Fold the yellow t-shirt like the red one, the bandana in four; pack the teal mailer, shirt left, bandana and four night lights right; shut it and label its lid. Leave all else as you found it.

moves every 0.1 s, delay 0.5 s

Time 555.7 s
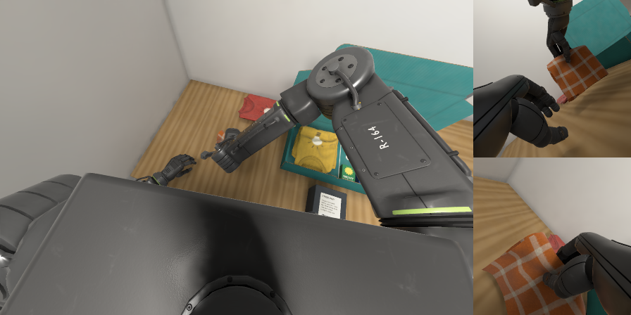C565 R496637330503598522511478597000t514538601i516550605m503548604r489545602l477546592e548551309 L454654311549574546452567443023t513479605i518443606m503443605r489442602l476441592e395593225

R533483498501498500500
R537483497501498500500
R539484496501497500500
R541485496e545488490
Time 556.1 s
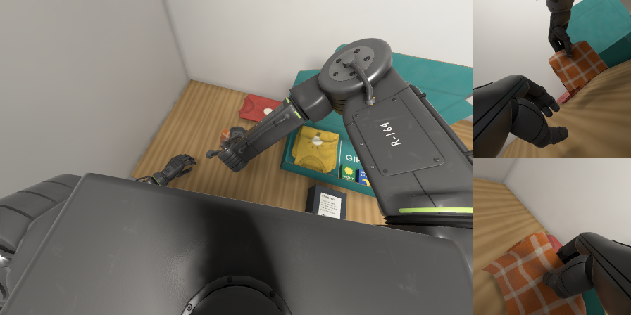C565 R501634331503597523510477597000t514538601i516550605m503548604r489545602l477546592e553548309 L454654311549574546452567443023t513479605i518443606m503443605r489442602l476441592e395593225

R541487495501498500500e549492487
R542490494500498500500e547494484
R542493493e542491483
R542494493500498500500e537487482
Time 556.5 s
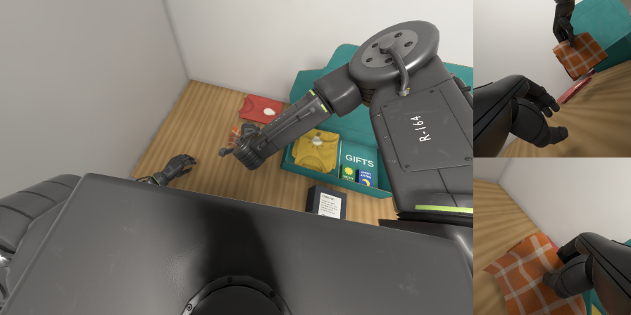C565 R511629330502597523507477597000t514538601i516550605m503548604r489545602l477546592e564542309 L454654311549574546452567443023t513479605i518443606m503443605r489442602l476441592e395593225

R542495492e542492478
R543496492e551502471
R544496491e559511462
R545497491e558515456
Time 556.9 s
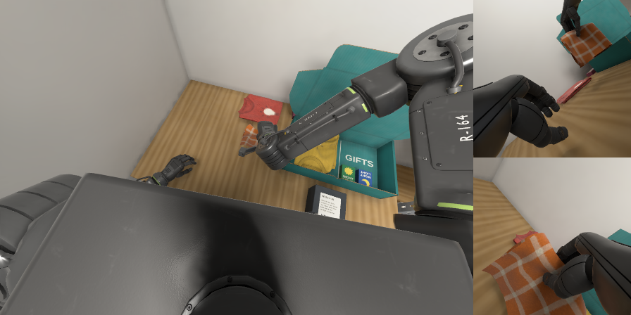C565 R524625329501597524505476597000t514538601i516550605m503548605r489545602l477546592e579538305 L454654311549574546452567443023t513479605i518443606m503443605r489442602l476441592e395593225

R545497491500499500500e557517448
R544497491e553514444
R543497491e548517439
R543498490501499500500e542516436
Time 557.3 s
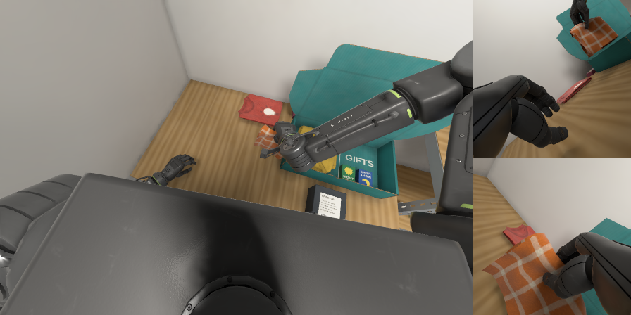C565 R538623327501597524503476597000t514538601i516550605m503548605r489545602l477546592e594536298 L454654311549574546452567443023t513479605i518443606m503443605r489442602l476441592e395593225

R544498489e537516432
R544498488e529515430
R543498487e523514431
R542499487e516514434
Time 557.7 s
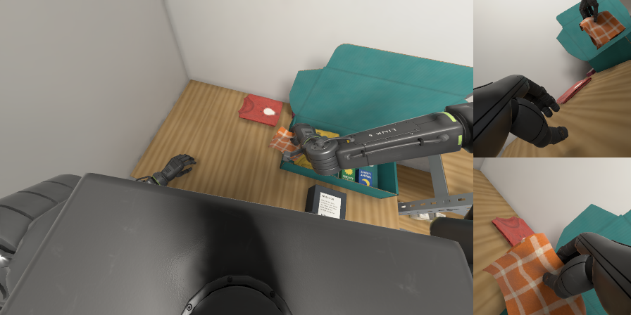C565 R551622325500597524502476597000t514538601i516550605m503548605r489545602l477546592e613541282 L454654311549574546452567443023t513479605i518443606m503443605r489442602l476441592e395593226

R541499486e511512435
R541499485e506510438
R541499483
R541499481
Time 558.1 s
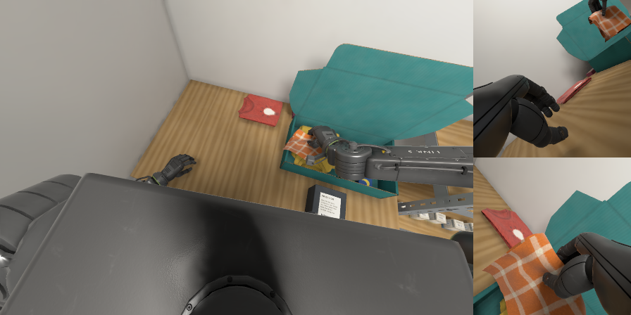C565 R567621322500597524501476597000t514538601i516550605m503548605r489545602l477546592e626546260 L454654311549574546452567443023t513479605i518443606m503443605r489442602l476441592e395593226

R540500480
R539500479
R539500478
R538500476
